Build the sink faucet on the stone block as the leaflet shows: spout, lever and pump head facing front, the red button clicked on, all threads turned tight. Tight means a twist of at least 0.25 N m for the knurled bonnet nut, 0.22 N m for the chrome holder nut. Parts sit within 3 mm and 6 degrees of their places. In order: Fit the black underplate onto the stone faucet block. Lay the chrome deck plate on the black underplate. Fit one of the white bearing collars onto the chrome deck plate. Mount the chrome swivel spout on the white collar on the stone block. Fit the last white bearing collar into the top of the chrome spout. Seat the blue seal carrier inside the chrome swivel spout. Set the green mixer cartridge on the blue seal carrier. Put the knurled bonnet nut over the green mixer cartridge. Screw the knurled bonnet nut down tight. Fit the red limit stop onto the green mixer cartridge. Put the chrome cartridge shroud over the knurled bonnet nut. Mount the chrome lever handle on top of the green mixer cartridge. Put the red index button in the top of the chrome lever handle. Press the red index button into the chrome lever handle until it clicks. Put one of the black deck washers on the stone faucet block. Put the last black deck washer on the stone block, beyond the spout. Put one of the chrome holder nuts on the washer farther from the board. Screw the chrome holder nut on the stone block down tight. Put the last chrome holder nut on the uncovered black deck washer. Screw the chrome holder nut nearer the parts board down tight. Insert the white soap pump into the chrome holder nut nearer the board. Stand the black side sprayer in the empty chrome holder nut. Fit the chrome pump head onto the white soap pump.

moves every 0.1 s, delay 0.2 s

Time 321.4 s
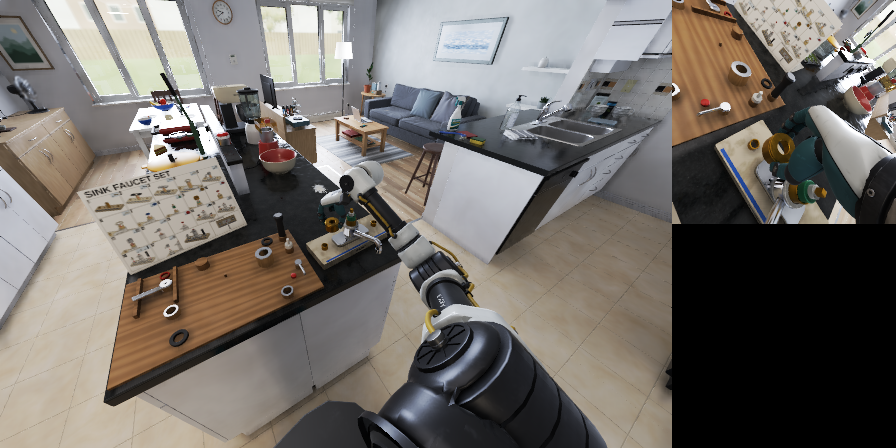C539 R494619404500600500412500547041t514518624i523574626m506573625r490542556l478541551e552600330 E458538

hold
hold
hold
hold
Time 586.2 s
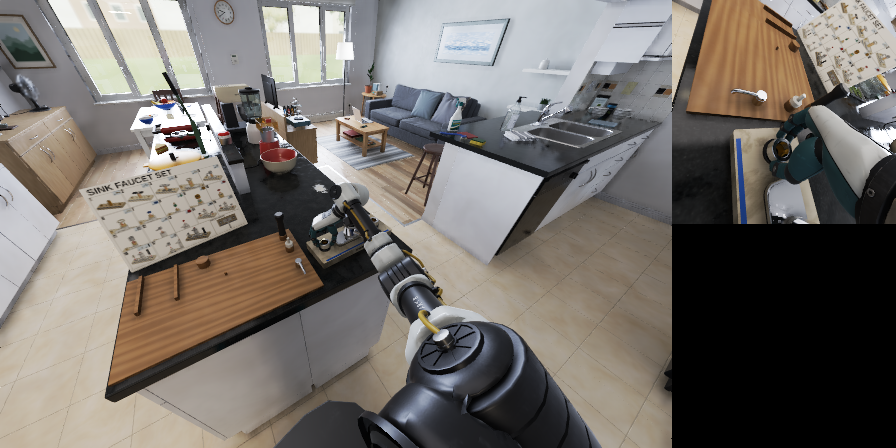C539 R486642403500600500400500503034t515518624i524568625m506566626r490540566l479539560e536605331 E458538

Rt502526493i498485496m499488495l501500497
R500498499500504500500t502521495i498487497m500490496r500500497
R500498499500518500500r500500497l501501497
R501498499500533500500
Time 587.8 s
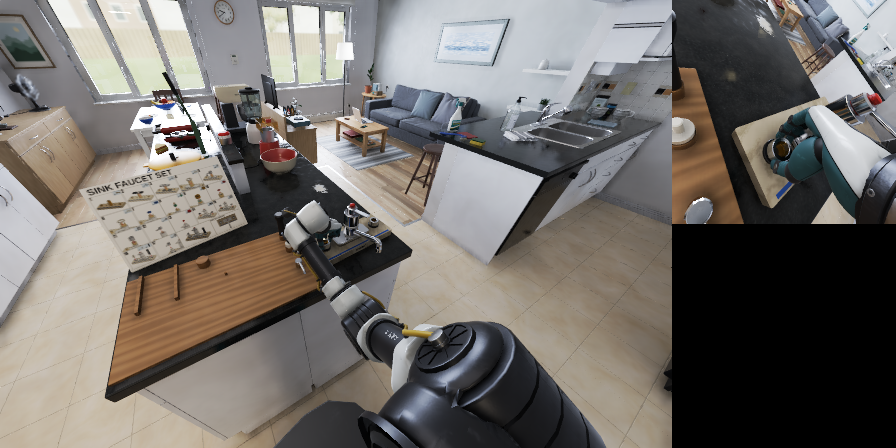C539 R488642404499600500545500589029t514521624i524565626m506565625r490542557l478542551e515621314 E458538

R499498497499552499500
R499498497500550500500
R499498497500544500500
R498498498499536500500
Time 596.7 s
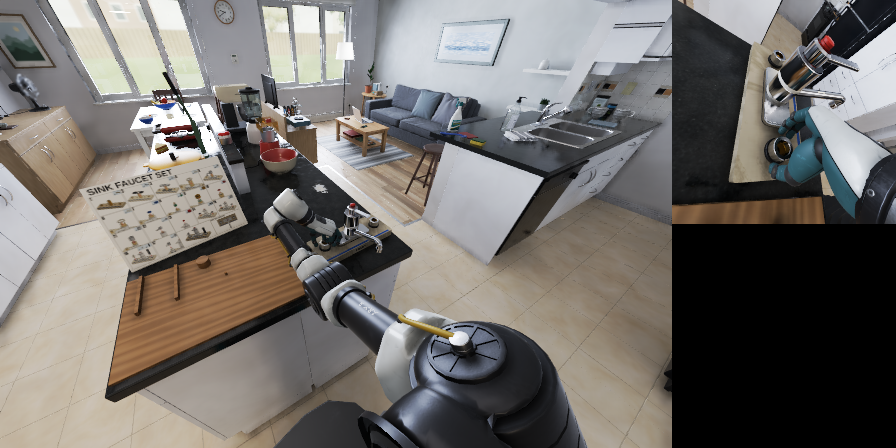C539 R488642403500600500597500525048t515515624i524578626m506579625r490541560l479539555e494602325 E458538

R499498499501446500500r500500502
R500498499501446500500l500500501
R500498499500446500500l500500501
R499498500500446500500
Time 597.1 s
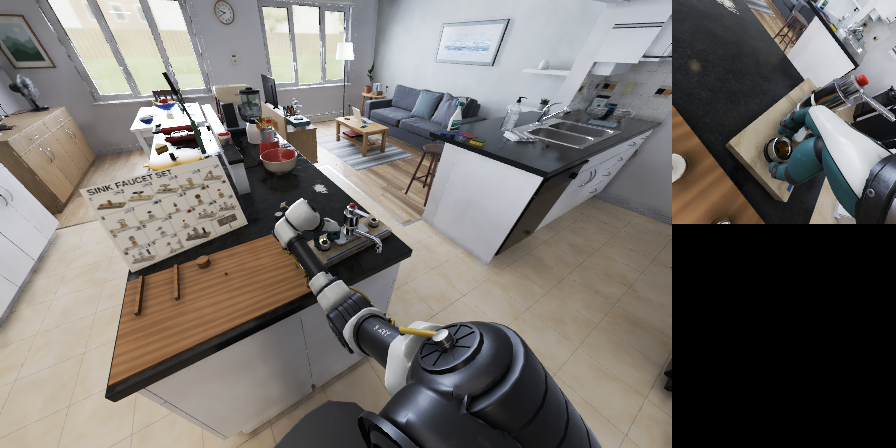C539 R487642404500600500555500584046t515516624i524578626m507577625r490540566l479539559e507618316 E458538

R499498499500446501500
R499498499500445501500
R499497498500445501500
R499498498499446501500
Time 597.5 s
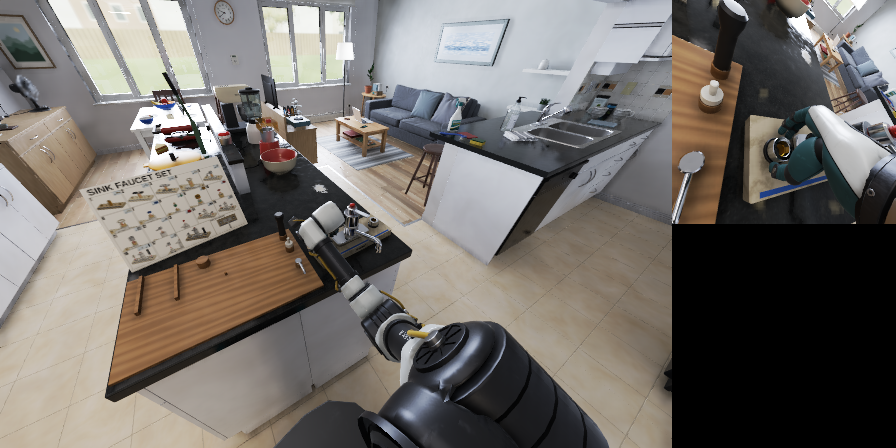C539 R487642404501600500482500598046t515516624i524578626m507577625r490540566l478539559e526622314 E458538

R499498498499447501500
R499498499499449501500
R499497500499450501500
R500497499499451501500
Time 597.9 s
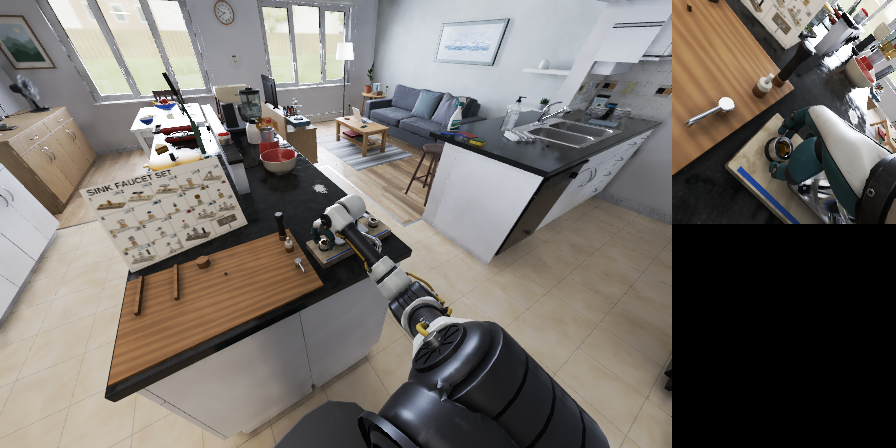C539 R486642403501600500419501559046t515516624i524578626m507577625r490540566l478539559e542615321 E458538

R500497499499452501500
R500497499499456501500
R499497498500463501500
R499497497500478500500
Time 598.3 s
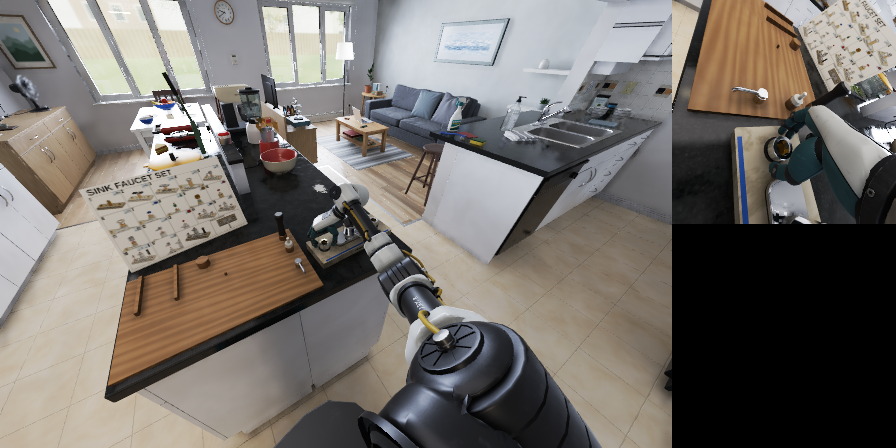C539 R487642404500600500401500488046t515516624i524578626m507577625r490540566l478539559e531602334 E458538

hold
hold
R501497498500500500500
hold
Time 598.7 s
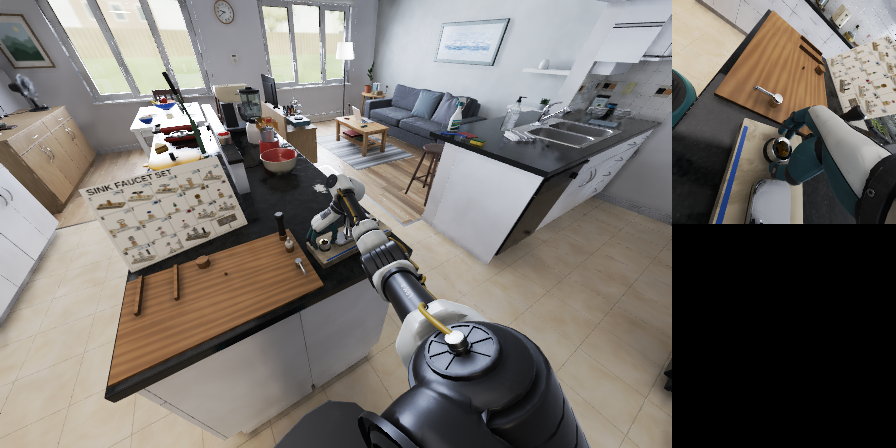C539 R487642403500600500405500469046t515516624i524578626m507577625r490540566l478539559e526597337 E458538

Ri500498500m500498500
Rt500505500i500494500m500495500
Rm500495500
Ri500494500m500495500
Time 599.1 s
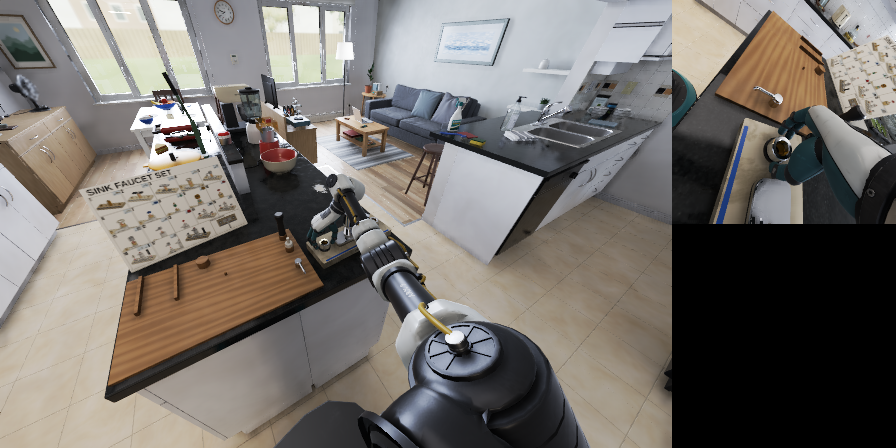C539 R487642403500600500405500469045t515516624i524577626m507576625r490540566l478539559e525597337 E458538

Rt500503500i500494500m500495500
Rt500498500i500494500m500495500
Rt500498500i500494500m500495500
Ri499499500m500494500
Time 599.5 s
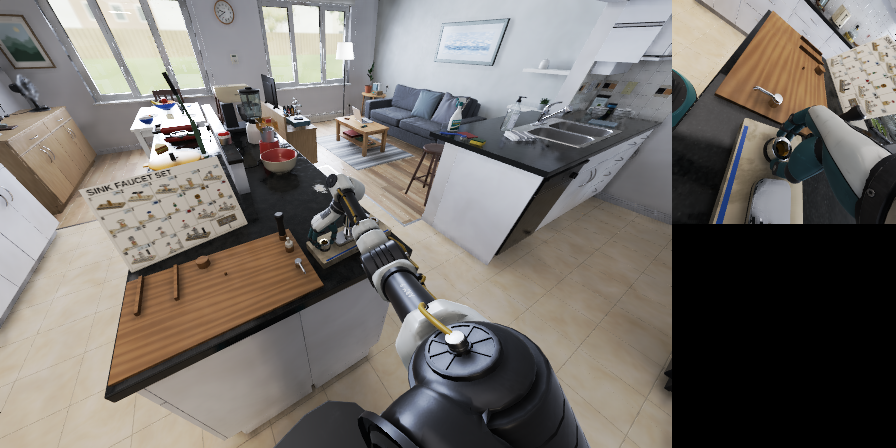C539 R487642403500600500405500469034t515520624i524569626m507569625r490540566l478539559e525597337 E458538

Rm500497499
Rt501513498i499492498m499495498r500500499l501500499
Rt502525494i499486496m499490495r500500497l501500497
Rt503529492i498483495m499487494
Rt502521495i498487496m500490496r500500497l501500497
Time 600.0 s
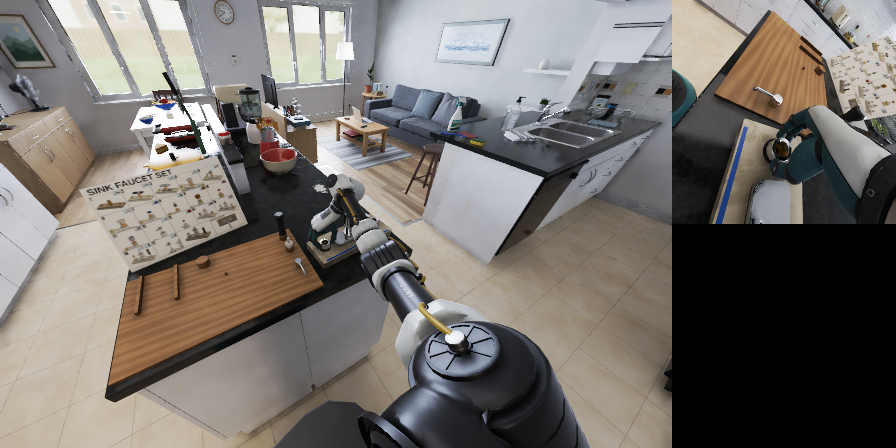C539 R487642403500600500405500469032t515519624i524568626m506566625r490540566l479539559e525597337 E458538

R500498498501510500500t502520495r500500497l501501497
R500498499501525500500t502521495i498486496m500489496
R501498499500538500500t502525493i497485495m500488495r500500497l500500498
R501498499500545500500t503528492i497483495m499487495r500500497l500500498
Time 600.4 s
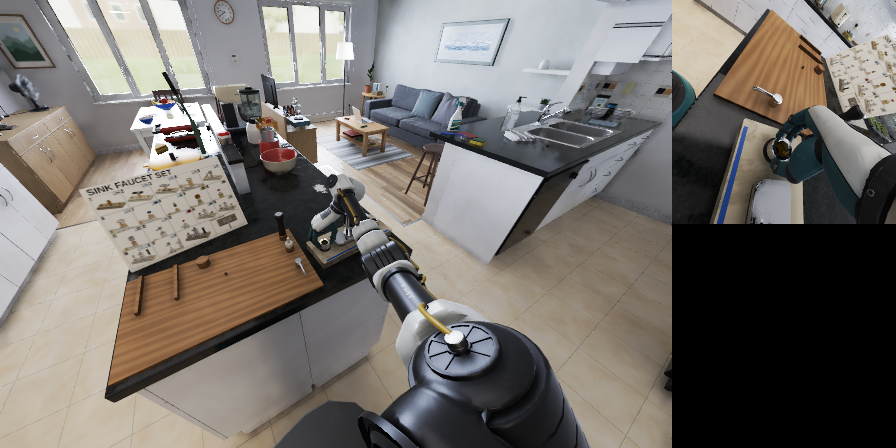C539 R487642403500600500402500478029t515521624i524567626m506566625r490540561l480539555e531601334 E458538

R501498499500549500500t504529491i497483494m499486494l500500498
R501498499501551500500r500501498l500501498
R500498499501553500500
R500498499501554500500
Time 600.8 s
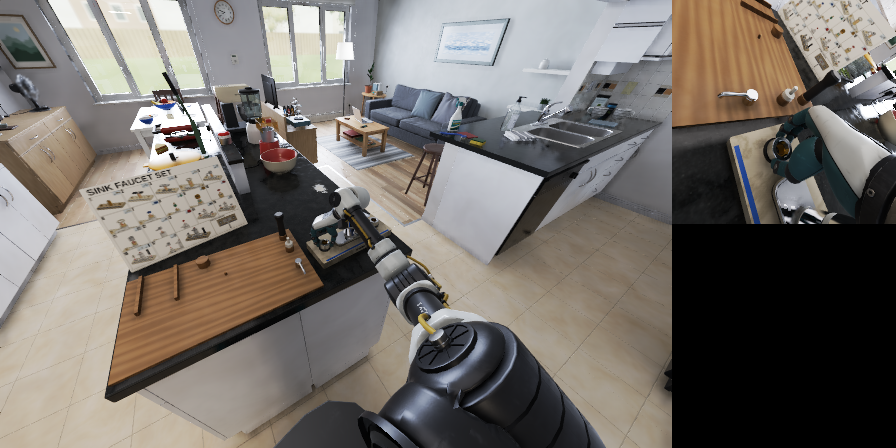C539 R487642403501600499405501531029t514522624i524567626m506566625r491540558l479540553e541609327 E458538

R500498499501556500500r499501499l500501499
R500498499501556500500
R500498499500557499500
R500498499500558499500r500502499l500501500
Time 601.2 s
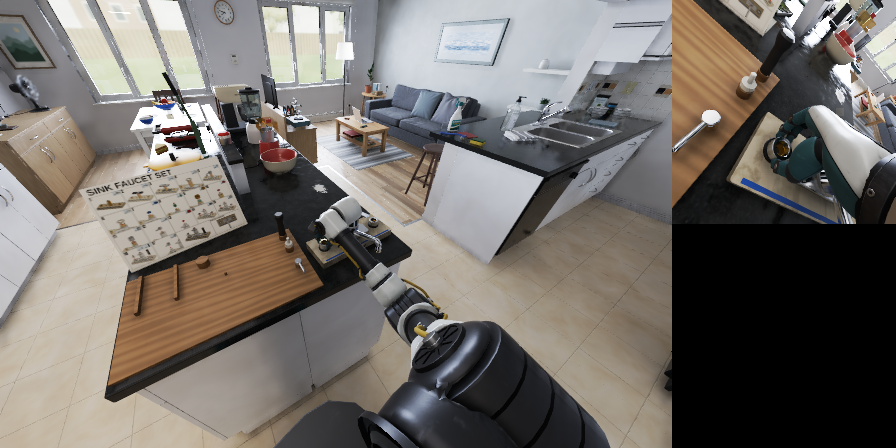C539 R487642404500600500452500587029t514522624i524566625m506566625r490541557l479541551e538619317 E458538

R500498498500557499500
R500498498500557499500
R500498498500555499500
R499498498500550499500
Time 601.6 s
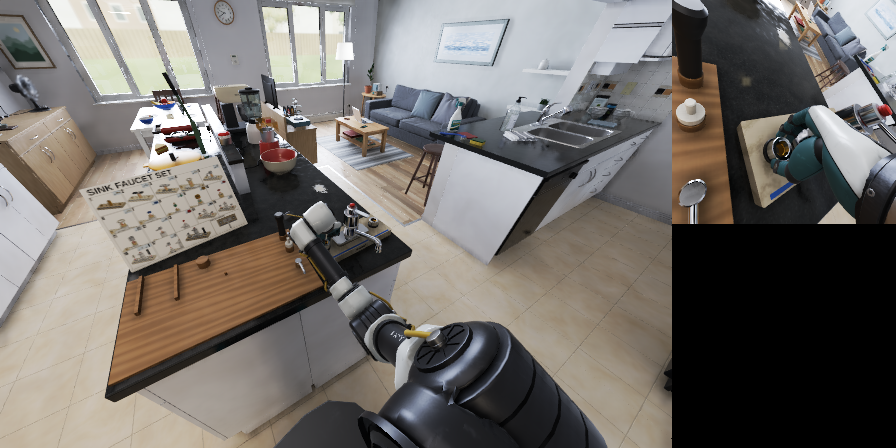C539 R487642404499600499528501596029t514522624i524566625m506565625r490543556l478542551e517622314 E458538

R499498498500544499500
R499498498500536499500
R499497497500530499500
R499497497500524499500t510529491
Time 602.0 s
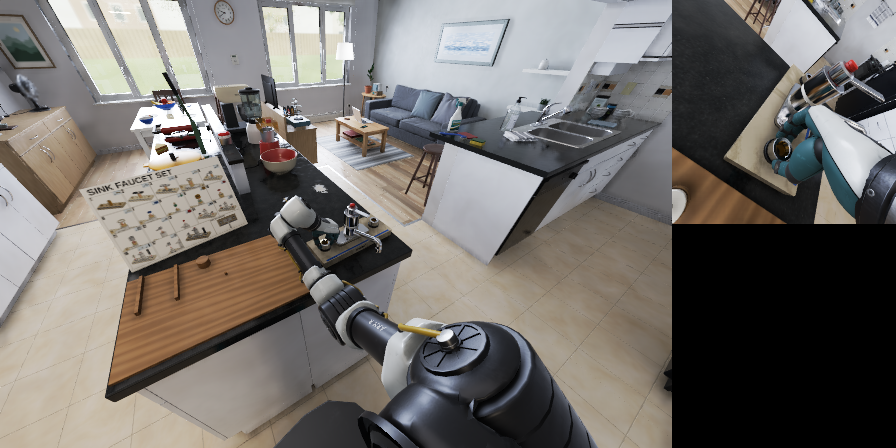C539 R488642404499600500584501555029t512522624i524566625m506566625r490543556l478542551e501613319 E458538

R499497497500518499500
hold
Rt513529491i497483495
hold
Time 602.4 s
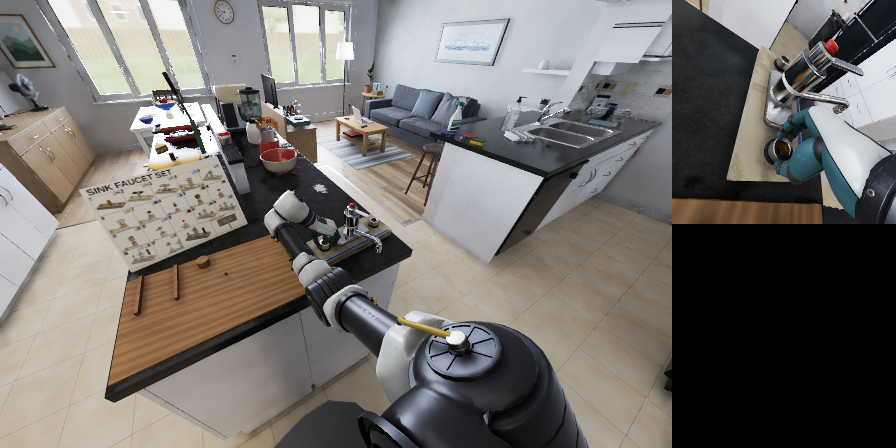C539 R488642403500600500597500523028t509523623i525565625m506567625r490543556l478542551e495605323 E458538

Rt514529491
Rt513526493i497485495m500486495
Rt506512498i498493498m500494498
R499498499t499500500i500501500m500501500
R499498499499500501500t500497500i500503500m499502500
R499498498499499501500t500496500i500504500m499504500
R500498498500493500500t503491500i500511499m500509499r500499502l500499501
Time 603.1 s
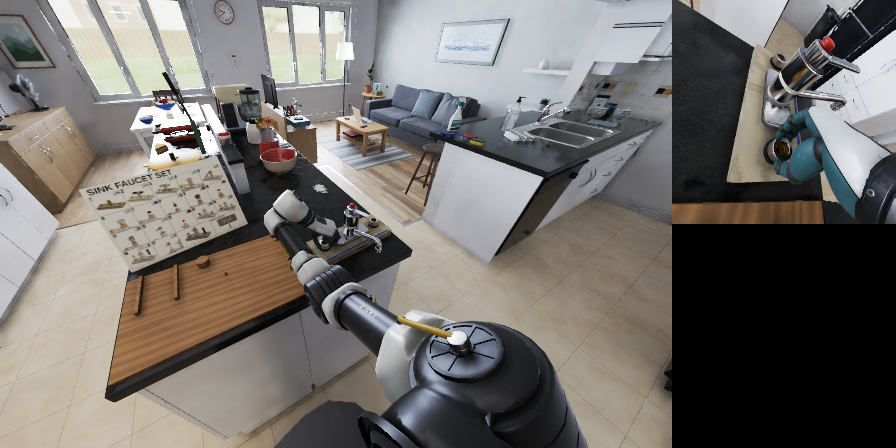C539 R488642403500600500598499521030t509522624i525566626m507568625r490543556l478542551e494604324 E458538

R500499498500484500500t504495500i499511499m500510499r500499504l501498505
R500498499500478500500t505498501i499507500m500506500l500499503
R501498499500477500500i499501500m500501500r500498506l501498505
R501498499501483500500r500499505l500499504
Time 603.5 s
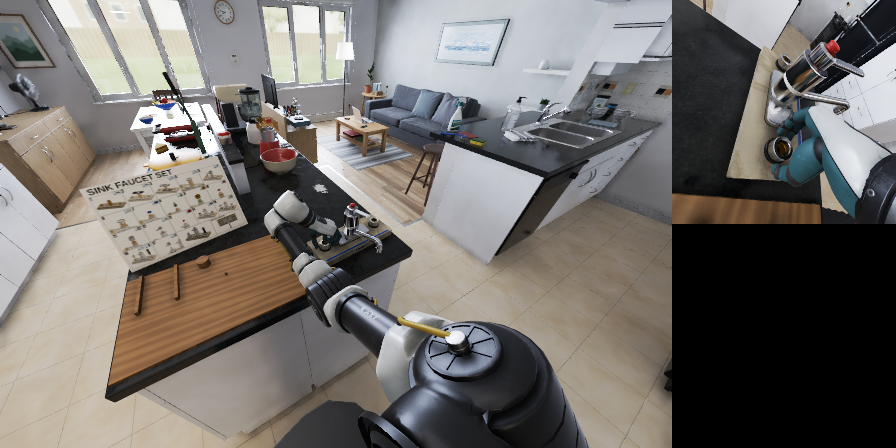C539 R488642403500600500595500531046t511515624i525576625m506576625r490542558l478541552e496607322 E458538

Rt501501500r500500503
R499498499500498500500r500500502
Rr500500502l501500502
hold
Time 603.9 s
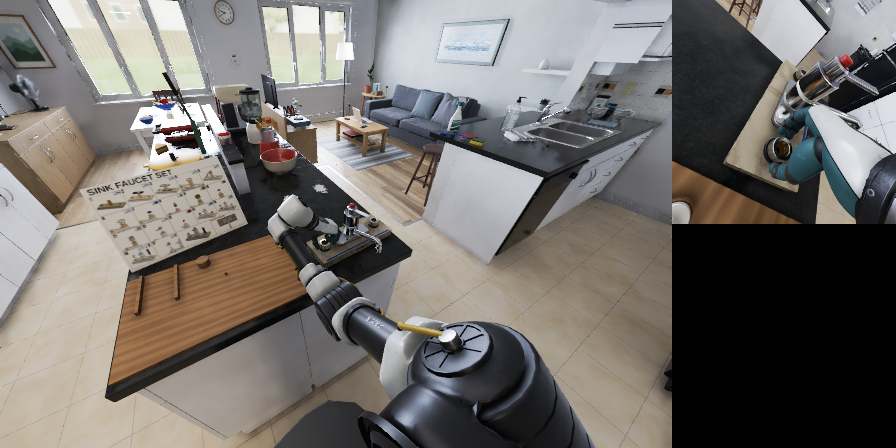C539 R488642404500600500585500553047t514516625i524578625m506578625r490541564l478539558e500612319 E458538

Rt501505500i500495500m500496500r500499501
hold
R501498498m500496500
Rt500504500i500496500m500496500
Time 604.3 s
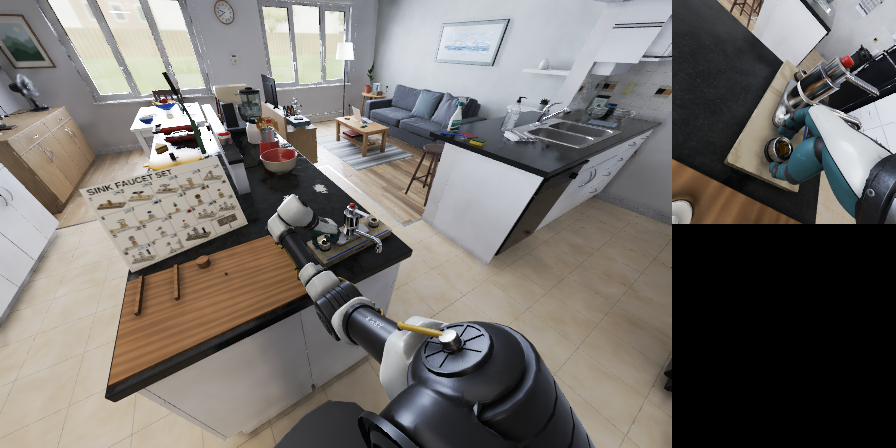C539 R487642404500600500585500553045t515517624i524577625m506577625r490541566l479539560e500612319 E458538

Rt500504500i500496500m500496500
Rt500499500i500496500m500496500
Ri500496500m500496500
Ri499496500m500496500
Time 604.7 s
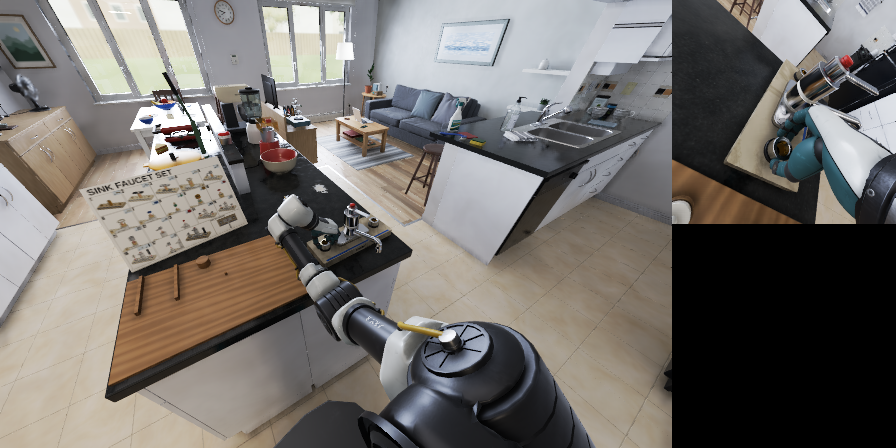C539 R488642404500600500585500553035t515521625i524571625m506571625r490540566l479539560e500612319 E458538

Ri499498500m500496500
Rt500510498i499497499m500497499l500500499
Rt501522495i499492498m500493497r500500498l500500497
Rt503532491i498486496m500488495r500500497
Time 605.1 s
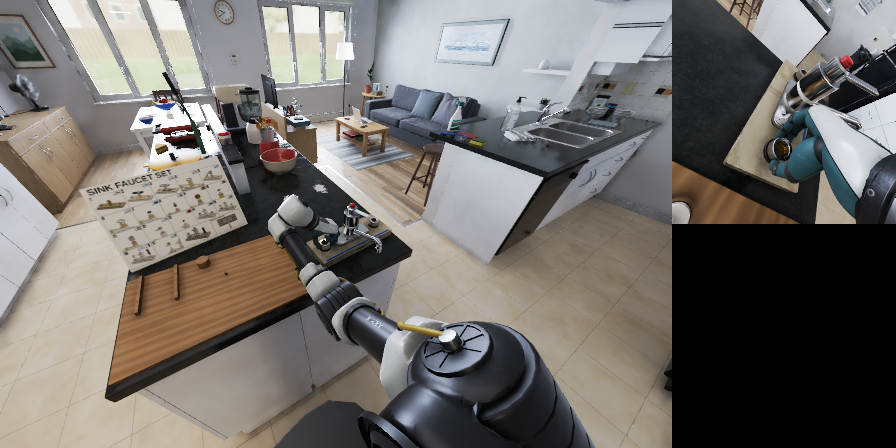C539 R488642404500600500585500553033t515519625i524568625m506568625r490540566l479539560e500612319 E458538

R500498498501501500500t503531490i498485495m500487494r500500497
R500498499500506500500t503531490i498484495m499485494r500500497l501500497
R500498499500511500500r500500497
R500498498500515500500r500500497
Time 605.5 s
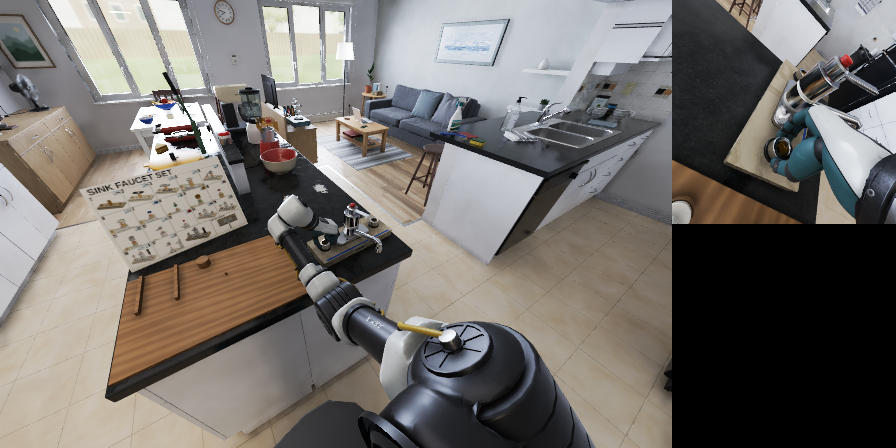C539 R488642404500600500586500552029t515523624i524567625m506568625r490540563l479539557e500612319 E458538

R501498498500517500500r500500497l500500498
R501498498500517500500
R501497497500514499500t509531490r500501497l500501498
hold
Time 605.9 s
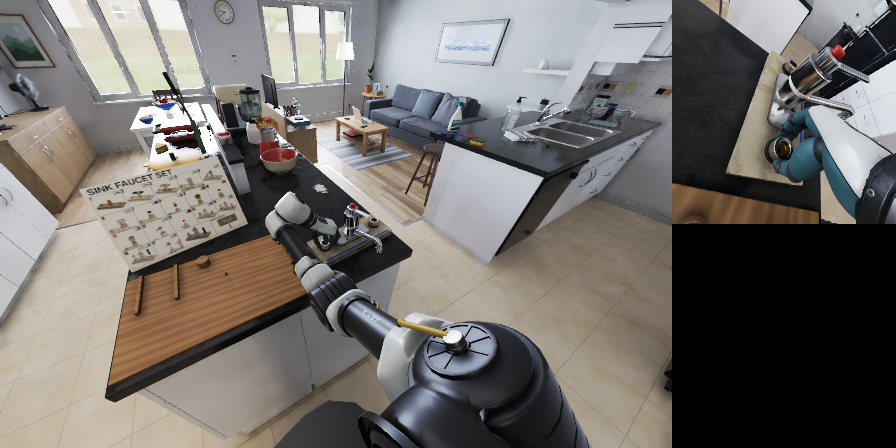C539 R488642404500600500594501533028t510523624i525566625m505568625r491540559l479539554e497608322 E458538

R501498496500503500500t513531490m500484494
Rr499501499l500501499
hold
Rt513531489i496485495r499501499
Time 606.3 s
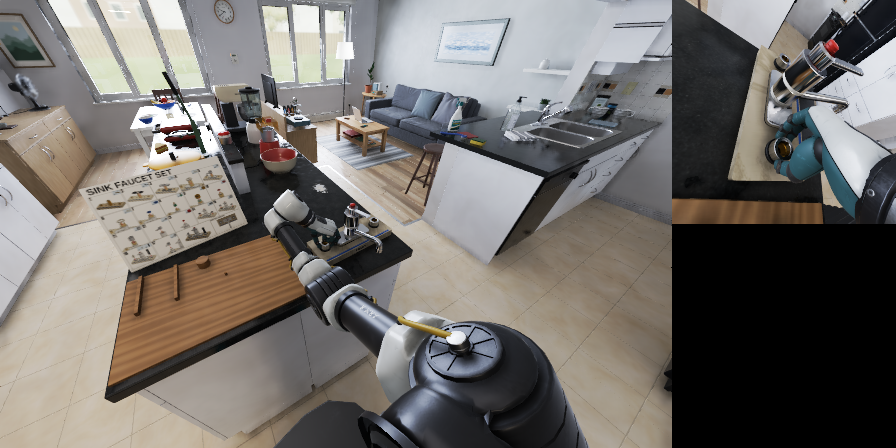C539 R488642403500600500597500525028t509523624i525566625m506568625r491540557l479540552e495605323 E458538

R500498497500504500500
R500498497500509500500t514531489r500502499l500501499
R500498497500513500500
R500498497500516500500
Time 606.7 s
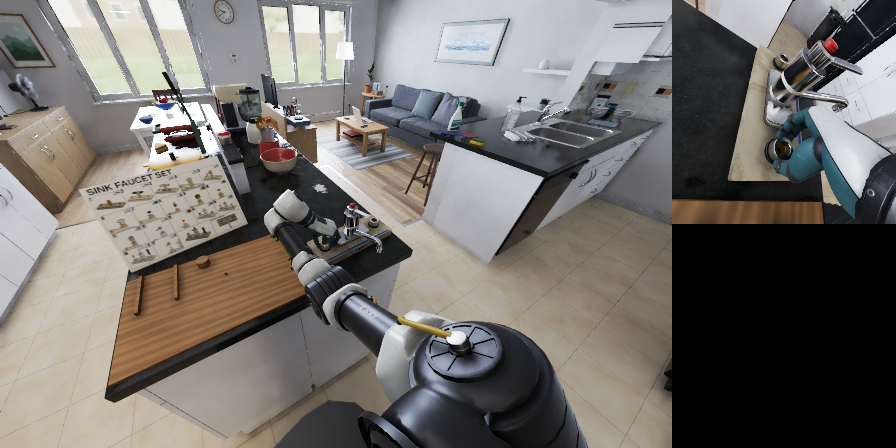C539 R488642403500600500598500520028t510523624i525566625m506568625r490542556l478541551e495604324 E458538

R500497498500516500500t515532489i497484495
R500498498500514500500
R500498499500510500500
Rt517531489i496482494m500487494
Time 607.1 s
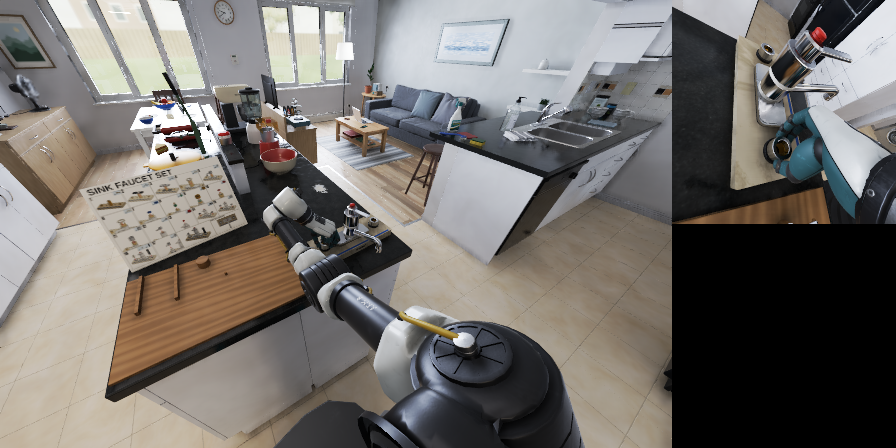C539 R488642403500600500600500503028t510524624i525567625m505566625r490543556l478542551e492598327 E458538

hold
hold
R500497500501507500500
R500497501501512500500t519532489m500487495
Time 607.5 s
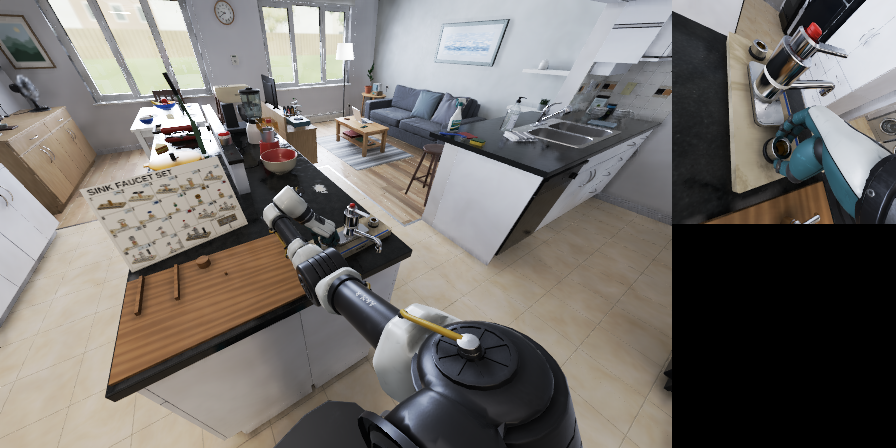C539 R488642403500600500600500497027t510524624i525567625m506566624r490543556l478542551e491595329 E458538

R500498501500510500500
hold
hold
hold
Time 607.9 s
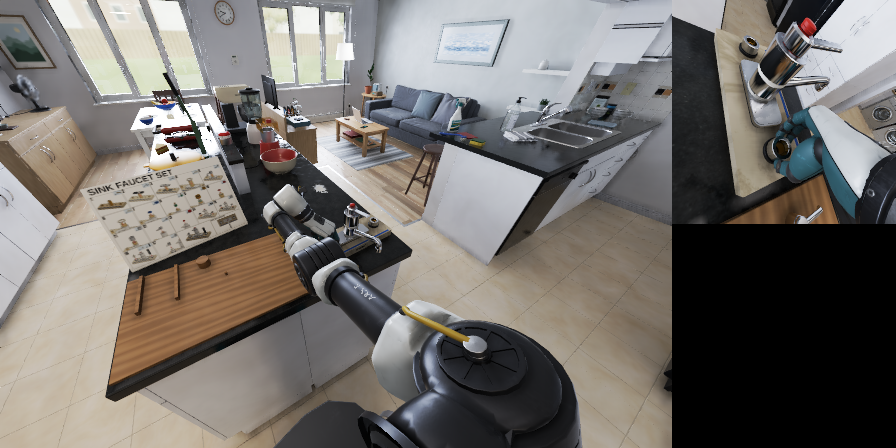C538 R488642403501600499599499487027t510524624i525567625m506566625r490543556l478542551e489589331 E458538

Rt511517496i498490497m500493497
Rt500501500i500499500m500499500
Rt500498500i500502500m500502500
Rt501496500i500504500m500504500
R500497499501501501500t504491500i500511500m500510500r500499502l500499501
R500497498t506492500i499510500m500511500r500497503l501497503
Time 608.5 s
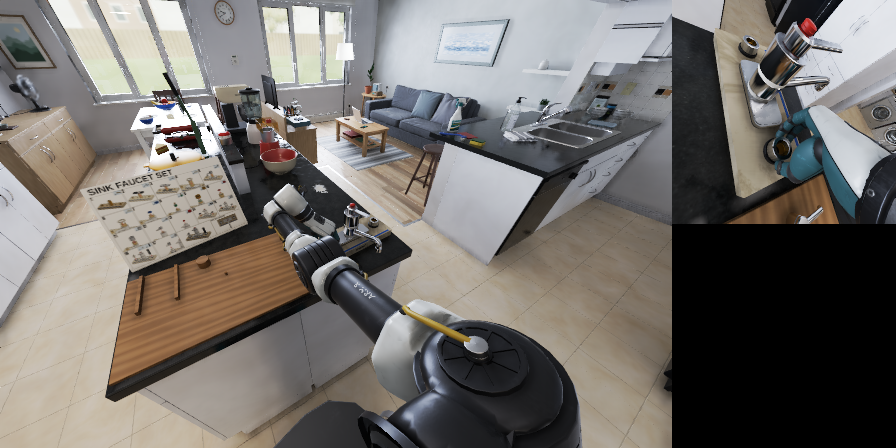C539 R488642404501600499599499486030t507522624i525568626m506568625r490543556l478542551e489588332 E458538

Rt505496500i499506500m500507500r500498506l500499504
Rt503500500i499501500m500502500r500499504l500499503
Rt501502500m500499500l500499506
Rt501502501r500501504
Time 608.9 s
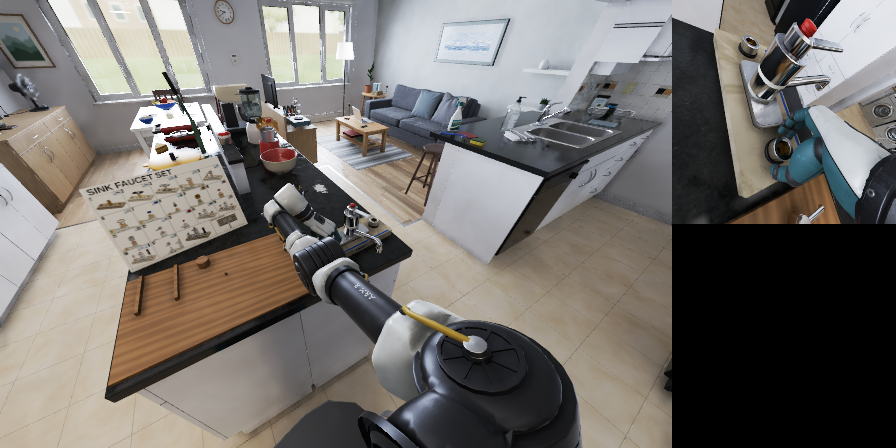C539 R488642403500600500599500486049t513514624i524578626m506579625r490540559l478540553e489589331 E458538

Ri500499500
hold
Rr500500502
Rr500499501l501500500
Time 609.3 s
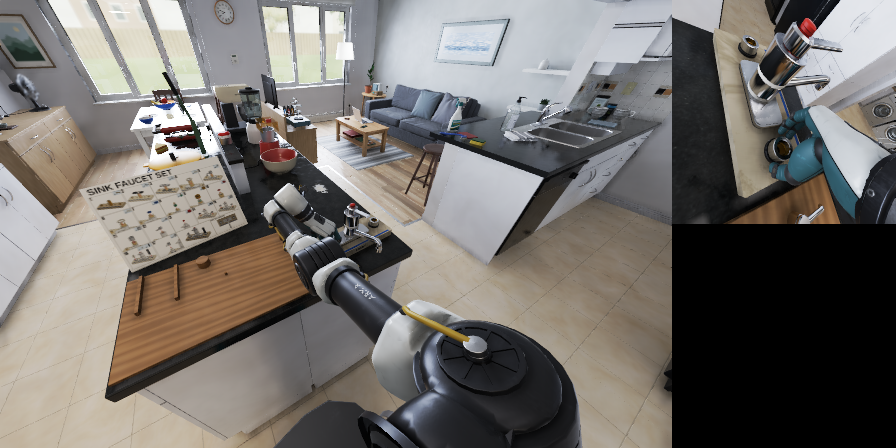C539 R488642403500600500599500486047t515516624i524578626m506578625r490541564l478539559e489589331 E458538

Rr500499501
hold
R501497497
hold
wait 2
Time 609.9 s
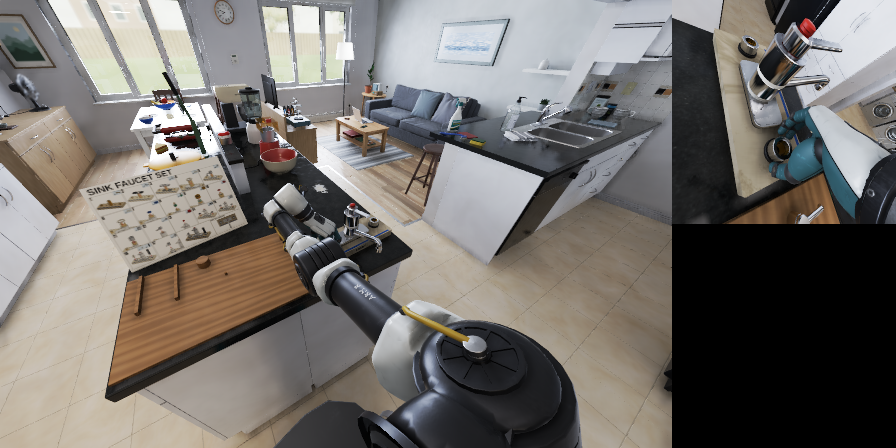C539 R488642403500600500599500486046t515516625i524577626m506578625r490540566l479539559e490590331 E458538

R501496498500496500500
R500494498500490500500
R500492498500485500500
R500491498500482500500
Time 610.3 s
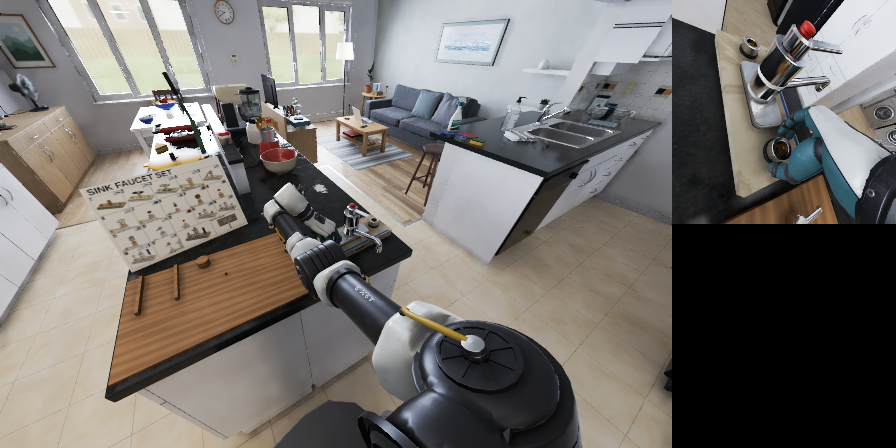C539 R488641403500600500600500492046t515516625i524577626m506578625r490540566l479539559e491593329 E458538

R501490498500481500500
R500490498500480500500
R500490498500480500500
R500490498500480500500
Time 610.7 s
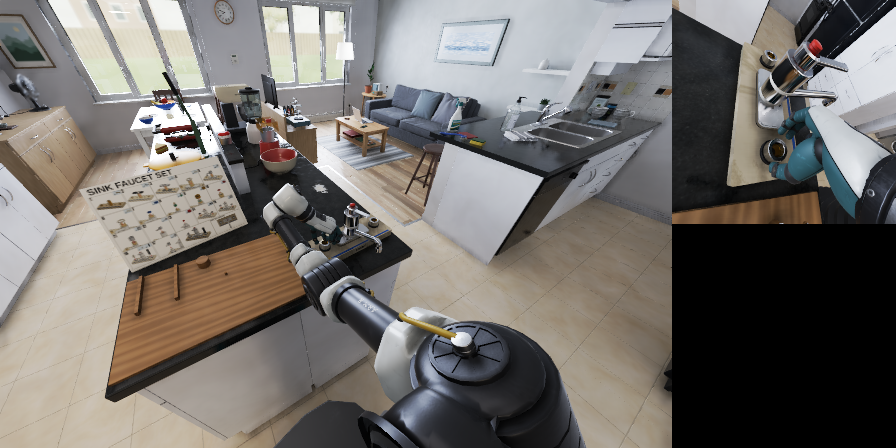C539 R488638403500600500599501514046t515516625i524577626m506578625r490540566l479539559e493600326 E458538

R500490498501481499500
R500490498501482499500
R500492499500486500500
R500493499500489500500
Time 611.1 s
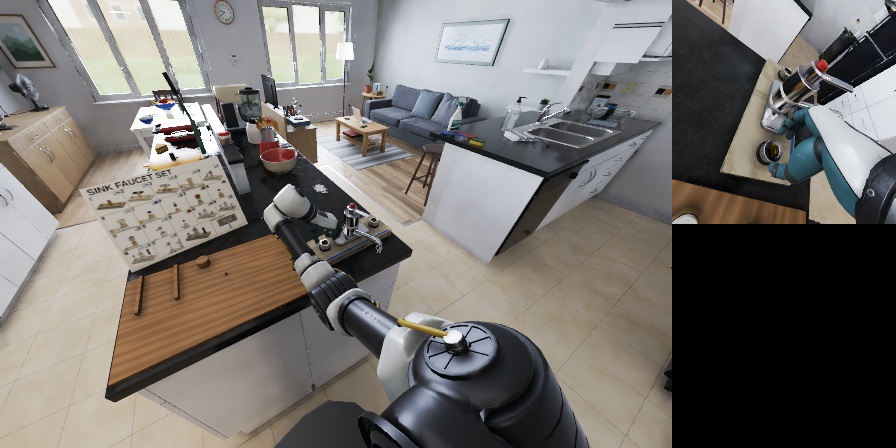C539 R488635403500600500590500544046t515516625i524577626m506578625r490540566l479539559e498609322 E458538

hold
hold
hold
hold
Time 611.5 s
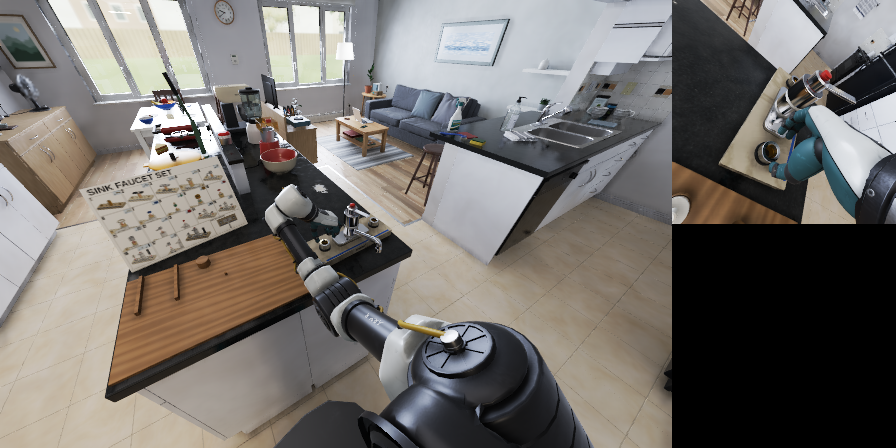C539 R488633403501600500585500552046t515516625i524577626m506578625r490540566l479539559e500611321 E458538

hold
R500498499
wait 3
R487497500500495501500
R473495501500490501500
R458493501500485500500
R450493501500481500500
R446492502501479500500
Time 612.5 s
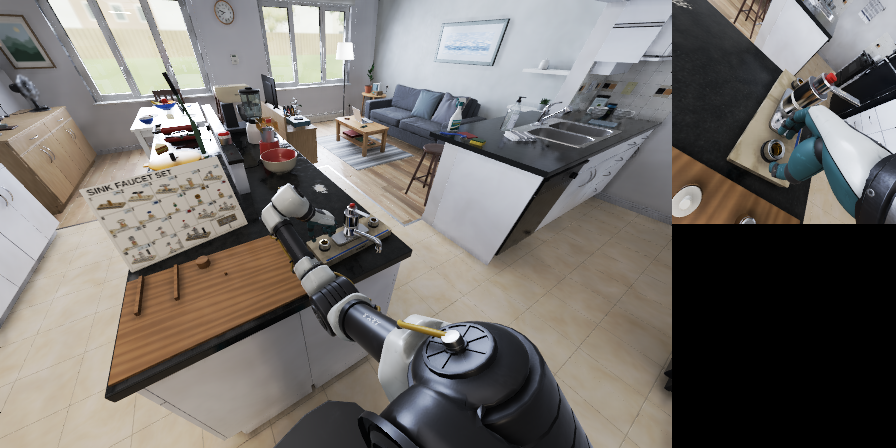C539 R483633404500600500582501558046t515516625i524577626m506578625r490540566l479539559e496609320 E458538

R449492502501481500500
R459493501500485501500
R471495501500489501500
R486496500501494501500
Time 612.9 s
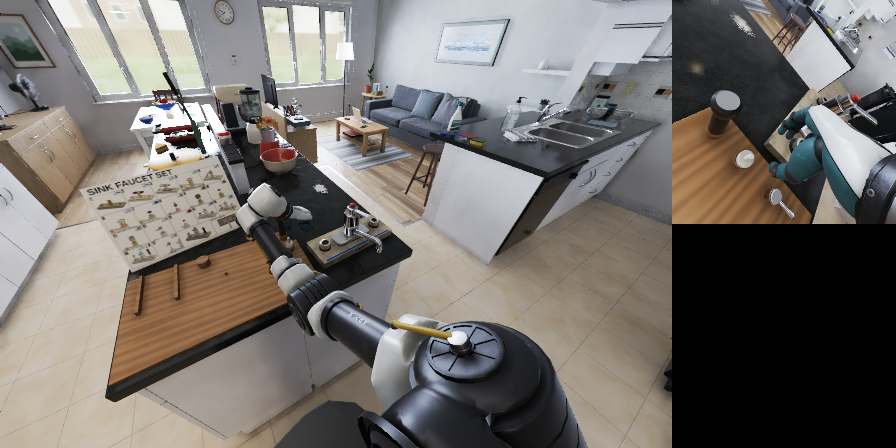C539 R463630405500600500563500577046t515516625i524577626m506578625r490540566l479539559e486604318 E458538

R495497499501497500500
hold
R500498498500500500500
hold
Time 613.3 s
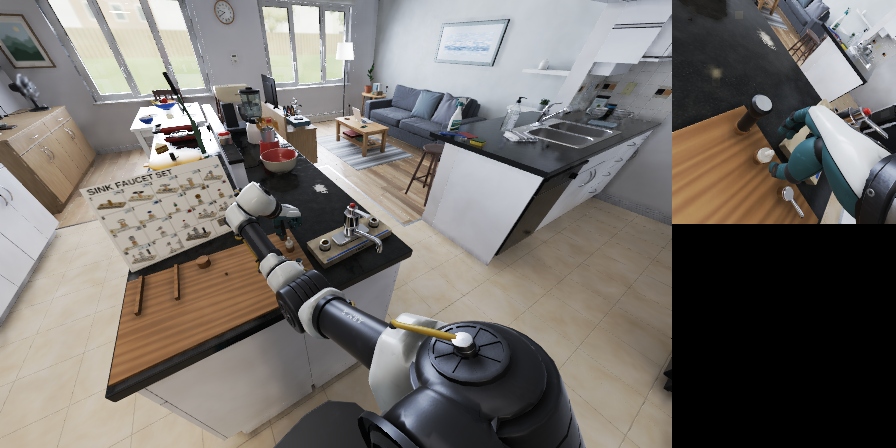C539 R455629406500600500555500584046t515516625i524577626m506578625r490540566l479539559e482601318 E458538

R500504498t500503500i500498500m500499500
R500515499t501508499i499496500m500497500r500500499l500500499
R500524499t500503499i500498500m500499500r499500500l500501500
R500526499t500499500m500499500r500500501l500500501
R501523498i500501500r500500501l500500501
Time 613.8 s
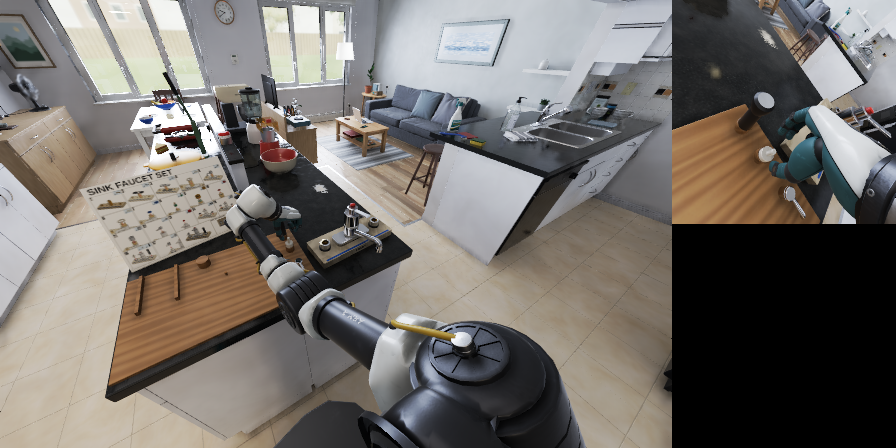C539 R455632406500600500555500584042t515519625i524575626m506577625r490540566l479539559e482601318 E458538

R501517498
R500509498
hold
hold
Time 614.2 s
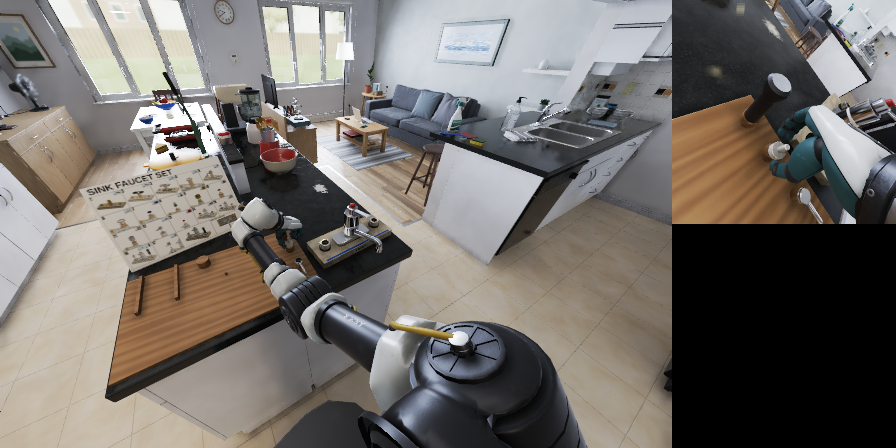C539 R455643406500600500555500584042t515519625i524575626m506576625r490540566l479539560e484604316 E458538

hold
Rt500506500i500495500m500496500
hold
Rt500506500i500494500m500496500
Rt500505500i500494500m500496500
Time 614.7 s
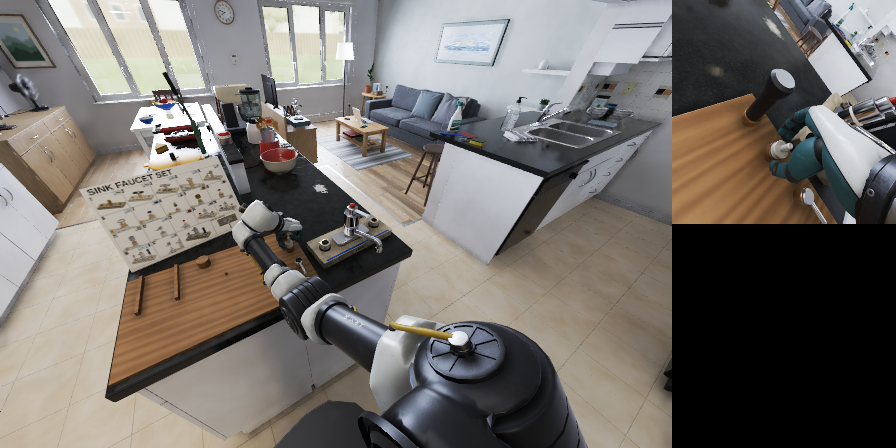C539 R455643406500600500555500584040t515519625i524574626m506575625r490540566l478539560e484604316 E458538

Rt500505500i500494500m500496500
Rt500500499i500494500m500496501
Rt500499500i500494500m501496501
Ri500494500m501495500
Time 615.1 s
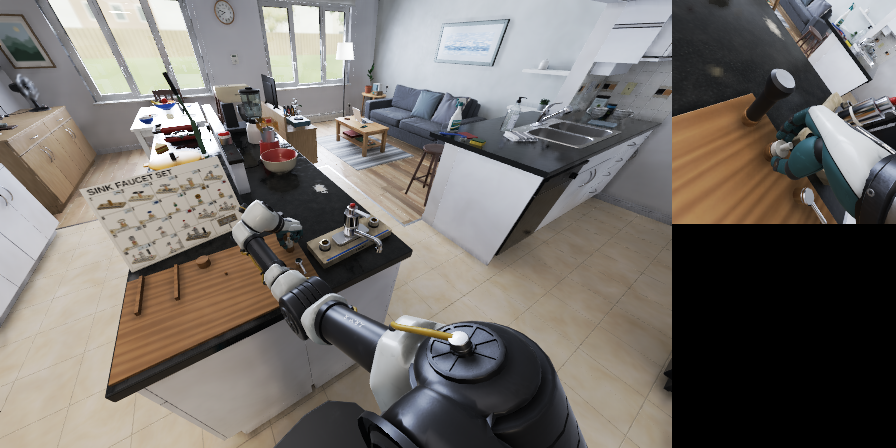C539 R455643406500600500555500584027t515525625i524566626m506569625r490540566l478539560e483604316 E458538

Ri500500499m500494499
Rm500494499
Rm500495500
Rt500506499i500498500m500499500
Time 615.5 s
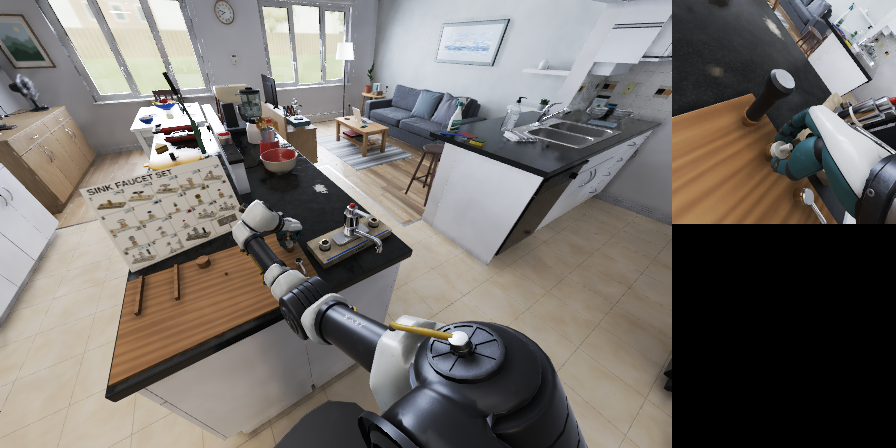C539 R455643406500600500555500584024t515523625i524562626m507564625r490540566l478539560e483604316 E458538

Rt501512497i499495499m500497498r500500498l500500498
Rt501517496i499493499m499495497r500500497l501500497
Rt501514497m499494497
Rt500512497r500500497l501501497
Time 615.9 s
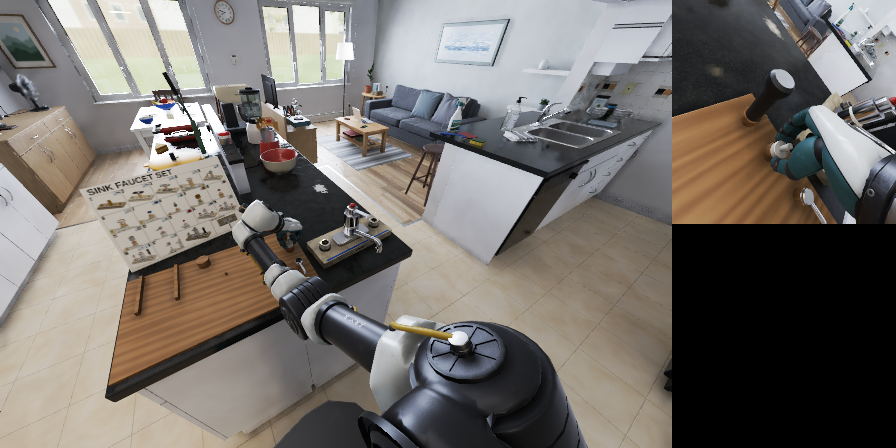C539 R455643406500600500555500584022t515525625i524562625m507562626r490540566l478539559e483604316 E458538

Rr500500497
Rl501500498
Ri499494498r500500497l500500498
R500497498500501500500
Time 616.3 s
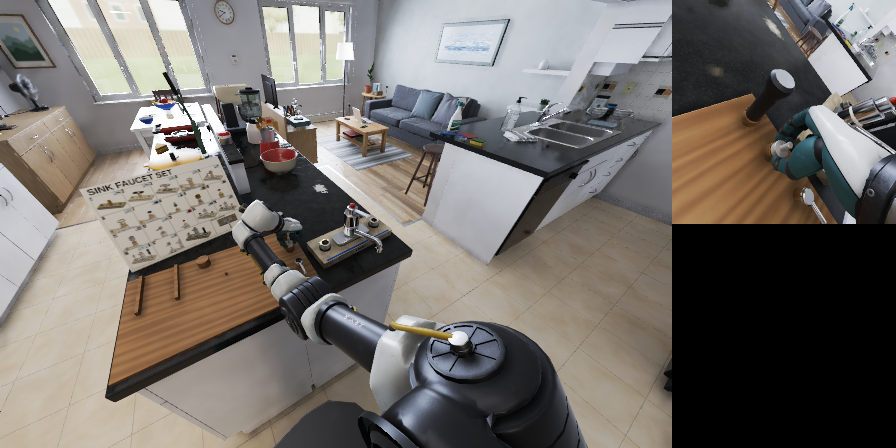C539 R455643406500600500555500584021t515526624i524562626m506562625r490540562l479540556e483604316 E458538

R501488498r500501497l500500498
R501476499
R503466499r500501498l500501498
R508462498
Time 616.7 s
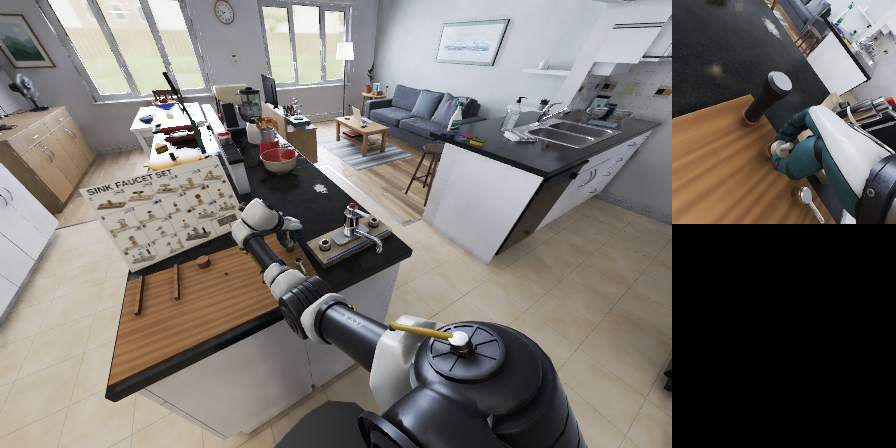C539 R455641405500600500555500583021t515526624i524562625m506562625r490540559l479540553e483604316 E458538

R518464497
R529471497i499494498r499501499l500501499
R541483497t501514497i499493498m500493497
R549493497t501515496i499492497
